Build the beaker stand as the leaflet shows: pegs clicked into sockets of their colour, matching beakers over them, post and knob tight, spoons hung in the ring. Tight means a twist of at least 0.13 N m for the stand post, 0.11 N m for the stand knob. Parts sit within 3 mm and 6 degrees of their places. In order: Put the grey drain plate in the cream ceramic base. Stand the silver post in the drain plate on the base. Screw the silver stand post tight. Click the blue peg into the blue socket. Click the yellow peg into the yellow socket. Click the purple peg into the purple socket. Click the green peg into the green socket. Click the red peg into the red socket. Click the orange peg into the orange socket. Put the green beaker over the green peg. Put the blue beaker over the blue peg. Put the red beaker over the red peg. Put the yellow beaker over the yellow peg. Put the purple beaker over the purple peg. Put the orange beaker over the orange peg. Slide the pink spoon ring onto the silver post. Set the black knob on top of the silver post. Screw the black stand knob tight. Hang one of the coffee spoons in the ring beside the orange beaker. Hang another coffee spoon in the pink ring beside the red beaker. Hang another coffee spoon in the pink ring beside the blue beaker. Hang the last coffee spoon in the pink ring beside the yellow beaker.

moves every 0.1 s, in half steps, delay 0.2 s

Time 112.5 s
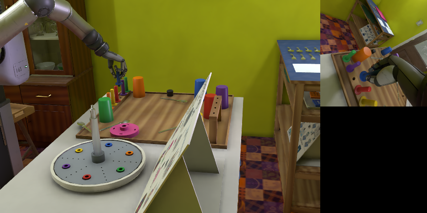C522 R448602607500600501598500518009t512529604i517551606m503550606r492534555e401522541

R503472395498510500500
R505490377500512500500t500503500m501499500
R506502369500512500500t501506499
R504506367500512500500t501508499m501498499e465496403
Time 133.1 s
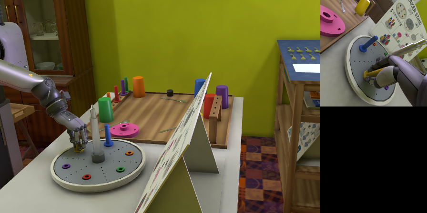C522 R431624491501600500587500452010t512526604i518549606m504550605r492534555e354539471

hold
hold
hold
Rt500500501i500498499m501499499
Rt500499500i500499500m501500500
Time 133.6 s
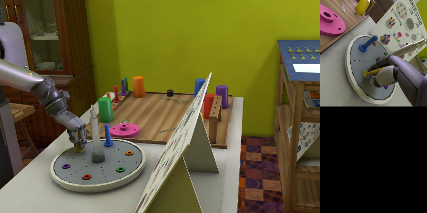C522 R430624491500600500587500451010t513528604i518550606m503551606r492534555e354539471

Rt500499500i500501500m500502500
R500496502t500498499i499503500m499503500
R500484502t500497500i499505500m499505500
R500468504t500492500i499511500m500508500
R502442518500498500500t500491500i501509499m501508499
R504420536500492500500t499494500i502506499m502505499
R508410559500486500500m502502499
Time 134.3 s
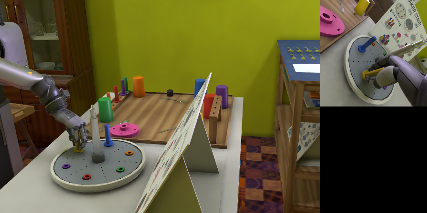C522 R430622491500600500587500451019t513524604i518555606m502556606r492534555e353538471

R511410581500482500500i501500500m502500500
R515420601500478500500
R516434615500476500500
R519456623500474500500
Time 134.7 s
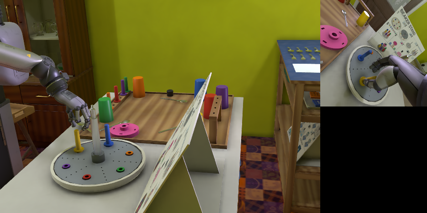C522 R432608499500600500590500457030t513518604i519561605m504561605r492534555e352530474

R518476631500474502500
R519490635500474502500e579466558
R519496639500474500500
R521500639502474500500
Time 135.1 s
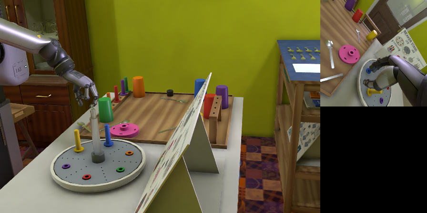C522 R435599518500600500596500470030t512518604i519561605m505561605r492534555e361520482

R519500639502474500500
R519502639502474500500
R519504639500474500500
R519508639500474500500e571502585
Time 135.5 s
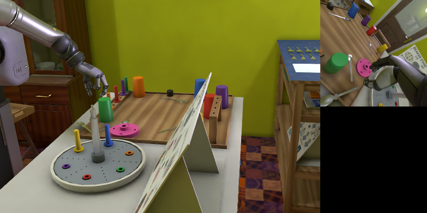C522 R439599541499600500599500485030t512518604i519561605m505561605r492534555e375516494

R519508639500474500500e567510585
R519510639502474500500
R519510637502474500500
R519512637502474500500
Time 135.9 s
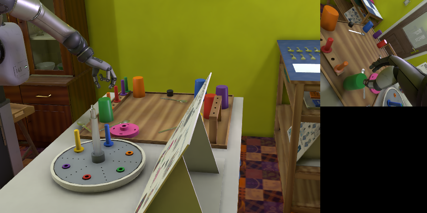C522 R442600564499600499600501500030t512518604i519561605m505561605r492534555e387515509

R519512639502474500500
R519512639502474498500e544534592
R519512637500474498500e538540590
R516512631500474498500e531542587
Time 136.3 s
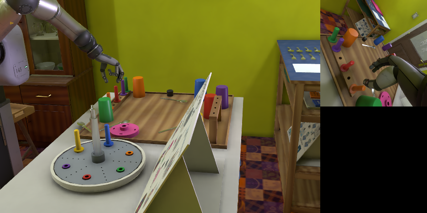C522 R446602587499600500599501515030t512518604i519561605m505561605r492534555e396518524

R515510621500476500500e525544584
R512508597502482500500
R508504572502488500500
R504502540
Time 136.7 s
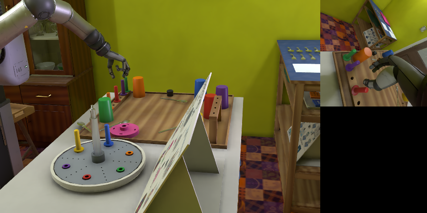C522 R449604609500600499596501529030t512518604i519561605m505561605r492534555e402525539

hold
hold
hold
R500500500500498500500
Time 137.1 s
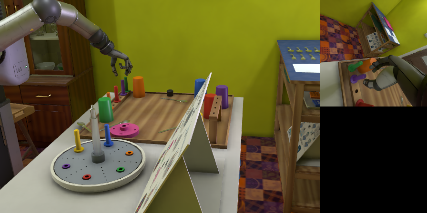C522 R451605618500600500594501534030t512518604i519561605m505561605r492534555e404529546

hold
hold
hold
R498506500
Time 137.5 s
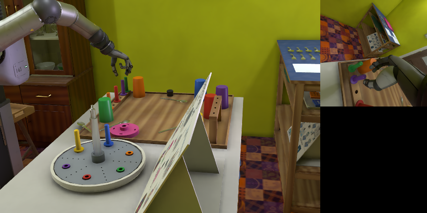C522 R451605618500600500594500535030t512518604i519561605m505561605r492534555e404529546

R498516500
R498534500
R498550500
R498560500e513532511
R500562500e517542504
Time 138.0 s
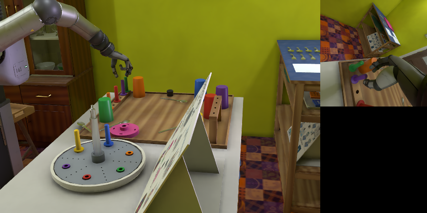C522 R451607618500600500594500535030t512518604i519561605m505561605r492534555e404530547

R500552500e518544498
R498538500e514536497
R498520500e510524495
Re504510498
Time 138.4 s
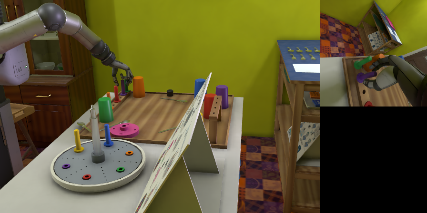C522 R451617618499600500594501535030t512518604i519561605m505561605r492534555e407536548

hold
hold
hold
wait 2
R500500498
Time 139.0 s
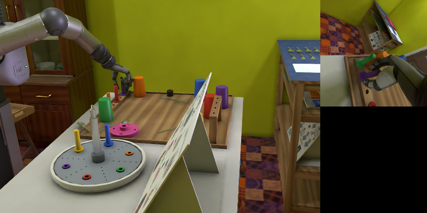C522 R451620618500600500594501535030t512518604i519561605m505561605r492534555e408539547

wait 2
Rt501509501i499496501m498496501
hold
Rt501509500m498496501
R498498500i499496500m499495500
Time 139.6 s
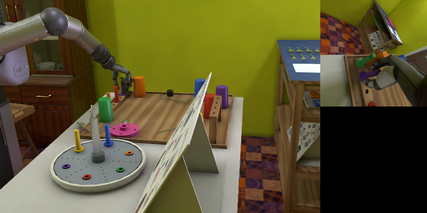C522 R451620618500600500594501535025t513521605i519559606m504559606r492534555e408539547

Ri499495499m500494499
Ri499494499m500494499
Ri500494499m500495499
hold
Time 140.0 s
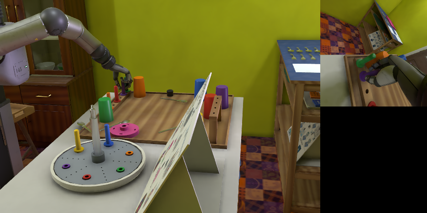C522 R451620618500600500594501535013t514528605i518554606m503553606r492534555e408539547

Rt500501500i500495500
Rt500503500
Rt499504500i499495499
Rt499505499i499495498
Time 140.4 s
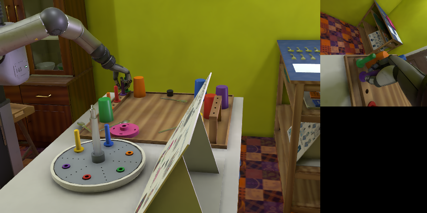C522 R451620618500600500594501535010t514527605i518550606m503550605r492534555e408539547

Rt499506498i499497499m501499500
Ri500499499
R498492500
R498478500
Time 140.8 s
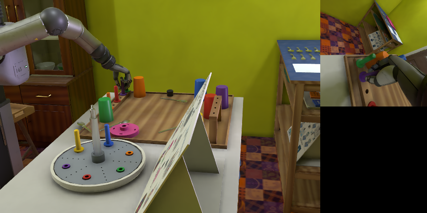C522 R451620618500600500594501535009t512528605i517550606m503550606r492534555e408538547

R498452498502502498500
R497424494t499500500i500497499m499498499
R496404480500506500500i500495499m499496498e482448466
R492396461500512500500i500494498e477440452
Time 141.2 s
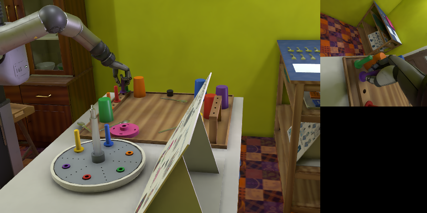C522 R451615618500600500594500535009t512529605i518551606m504550606r492534555e407537546

R489400437500518500500t500503499i500494498m500495497e471438439
R485408417500526500500t501506498i500495498e466436429
R481422401500530500500t501509498m501498499e461442422
R480442389500532500500e459450418
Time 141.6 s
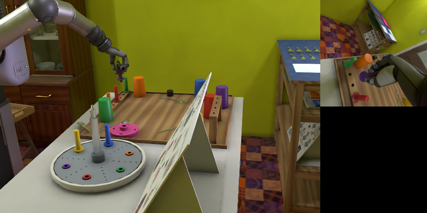C522 R450599610501600500596499528009t512526605i518547605m503547604r492534555e403527539

R479462382500532502500e459460414
R480480373498532502500e456470412
R480492369498532502500t500504499i499502501m500502501e454478412
R480498367498532500500t501505498i498503501m500502502e452486413
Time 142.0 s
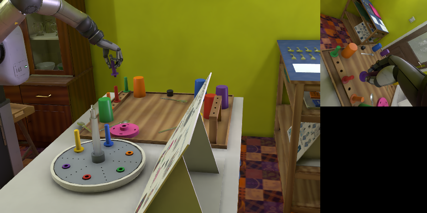C522 R446589592500600501600499510008t512527605i518548605m503548605r492534555e397518526

R478500368500532500500t501507498i498503501m500502502
R478500368500532500500t501507498
R478500370500532500500i500498499m501497499
R478500370498532500500i501494498m501495497e439508416
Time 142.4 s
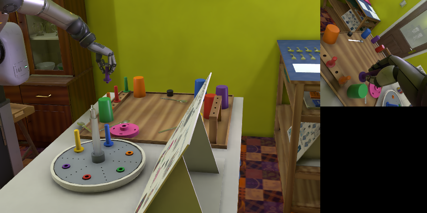C522 R443589569500600501600500491010t513529604i517552606m503552607r492534555e389515511

R478500370498532500500
R478500370498532502500
R480500369500532502500t499499501
R478498370500532500500t499498501e426530426
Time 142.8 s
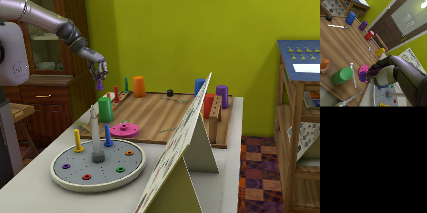C522 R439589547501600501596500473009t513529604i518551606m504550606r492534555e378516497

R478498368500532500500i500497499m500497499e424538430
R478500368498532500500t499502499m500499499e423544436
R480500369498532500500t500506498e423548442
R480500369498532500500t501509497
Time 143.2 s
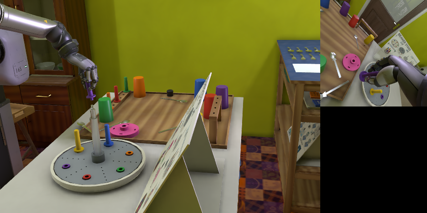C522 R435589524500600501590500455010t512525606i518548605m504548605r492534555e365520484

R480500371498532500500
R478502372498532502500
R479514376500532502500t500501500
R482530385500532500500t500501500e453566471
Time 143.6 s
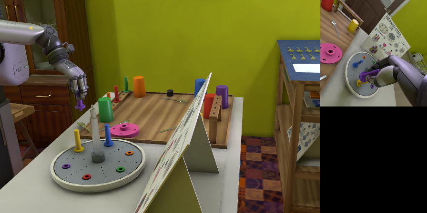C522 R432589502501600501580500440009t512528604i518550605m504550605r492534555e352529475

R485554397500532500500
R486578409498532500500t500504500i500497499
R487594421498530500500t501505500i500496499m500498499
R488598429498530500500t501507499
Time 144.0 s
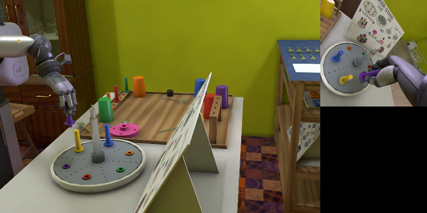C522 R428595483500600501567501426010t512527605i518549605m504550605r492534555e343539470

R489586439498526500500
R493566454498520500500
R495542472500512500500
R499520486
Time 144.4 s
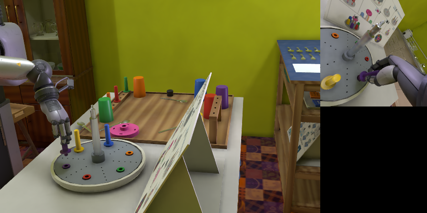C522 R426611471500600501554501416009t512528605i518549605m504550605r492534555e343545468

Rt500501499
Rt500502498
Rt500501498
Rt501503497
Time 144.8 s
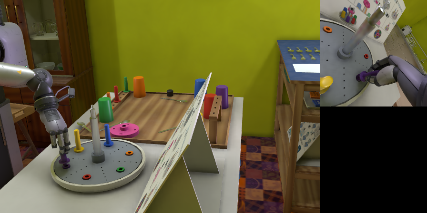C522 R426615468500600501551501414009t512527605i518549605m504550605r492534555e344546468

Rt501506497
Rt501509497
R500498504
hold
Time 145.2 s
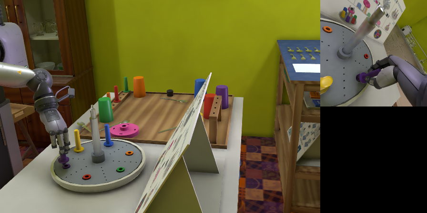C522 R426615468500600501551501414009t512527603i518548605m504549604r492534555e344546468

hold
hold
R500502502491500491500
R500504504486500483500
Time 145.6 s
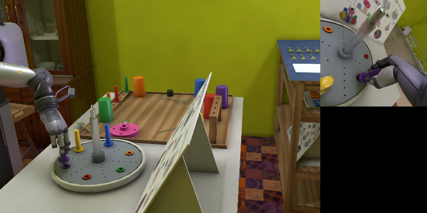C522 R426615468500600501551501414009t513528603i518549605m504550605r492534555e345546468

R500506504
R500506504493500491500
R500508502
R500510502
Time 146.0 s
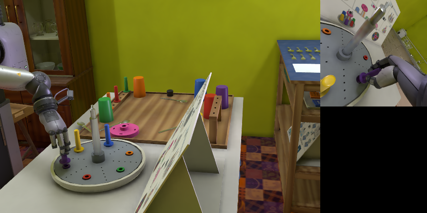C522 R426616468507600495551492414009t513528603i518549605m504550605r492534555e343547468

R500512502
R500512502
hold
hold
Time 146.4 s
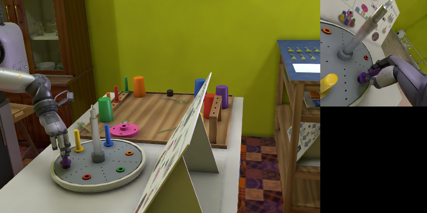C522 R426617468508599494551491414008t513528603i518549605m504550604r492534555e344548468

hold
R500516500505502506500
R500524500507502509500
R502532500509500513500
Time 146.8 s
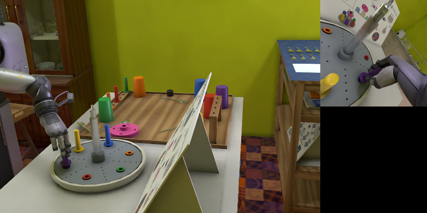C522 R427618468508599494551491414008t513529603i519549605m504550604r492534555e344548468

R502534500509500513500
R500536502
R500538502i500498500
R498536502i500499500
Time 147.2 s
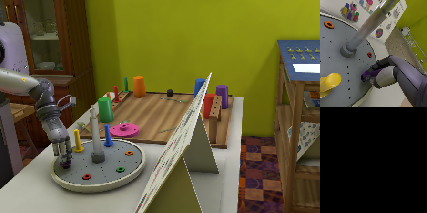C522 R427622468502600499551498414008t513529603i518548605m504551605r492534555e348546468

R496538500t499505499m500496499
R496540498502500504500t500505499i499497499
R496536498i500499499m500498499
hold
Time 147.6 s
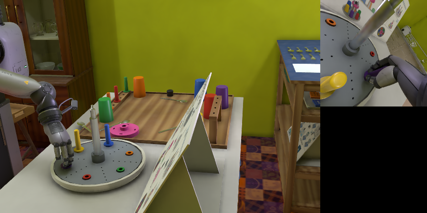C522 R427624468502600499551498414007t514529603i518547605m504551604r492534555e351545469

R496534498
R496524498
R496514498
R496506498i500499500
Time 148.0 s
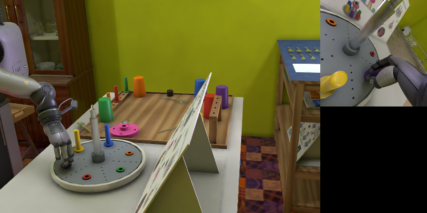C522 R427624468502600499551498414008t514529603i518548604m503551604r492534555e351545469

R496500498
hold
hold
R498500500
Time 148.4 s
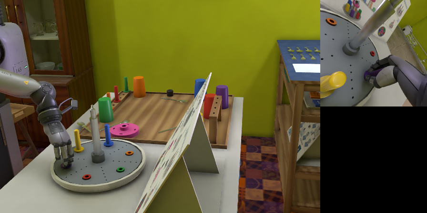C522 R427624468501600500551500414008t514529603i519548604m503551604r492534555e350545469

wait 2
Rt500503500i500499500m500499500
Rt500499500i500499500m500499500
Rt500498500i500502500m500501500
R498496498t500497500i500503500m500503500
R498484500t500496500i500505500m500505500
R498466502t499493500i500510500m500507500e479504496
R501436506t499492500m501506500e474502497
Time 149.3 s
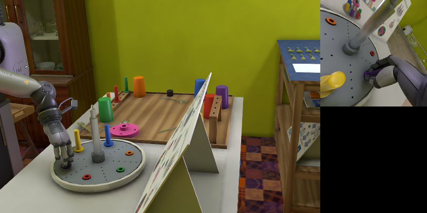C522 R427624468500600500551500414011t515527603i519550605m503552605r492534555e350545469

R501408512500496500500t499494501i501507501
R503392528500486500500t499497501m501502501
R505386548500476500500
R509390567500464500500e480490502
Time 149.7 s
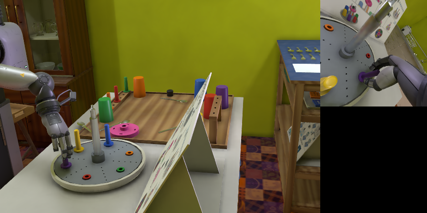C522 R427616469500600500551500414027t514519604i519559605m504559605r492534555e346545468

R511394579498458502500m501500500e490492501
R513398587498454502500e502492502
R514404593500452500500
R515420601500450500500
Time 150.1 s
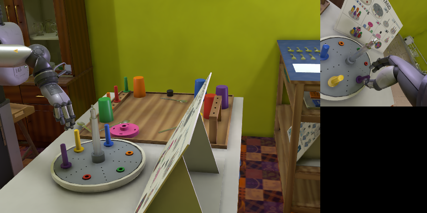C522 R428597478500600500565500424029t513518604i520561606m505560606r492534555e342544469

R516438609500450500500
R517462619500452500500
R520482627500452500500
R520494633500452500500
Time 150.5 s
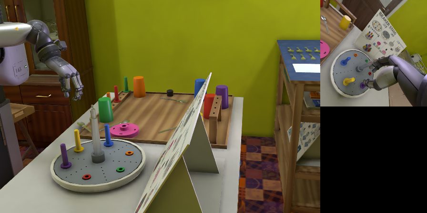C522 R431583494500600500584500446029t513518604i520561606m505560605r492534555e344538470

R520498635502452500500e560452534
R521500637502452500500e564458537
R521500637502452500500e569462541
R521502637502450500500e568456553
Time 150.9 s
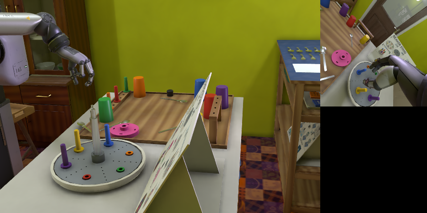C522 R434580515500600499596499471029t513518604i520561606m505560605r492534555e353528475

R520502635500450500500e571456559
R520506635500452500500e573466561
R520512635502452500500
R520518635502452500500
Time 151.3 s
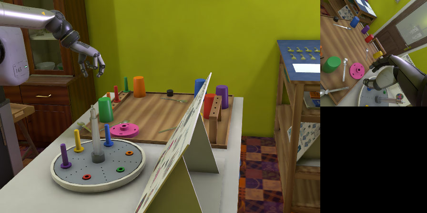C522 R438581538500600499600500499029t513518604i520561606m505560605r492534555e364521483

R520524633502452500500
R520528633500452500500e582506570
R518528633500452500500e580516572
R518528633502450500500e578524574
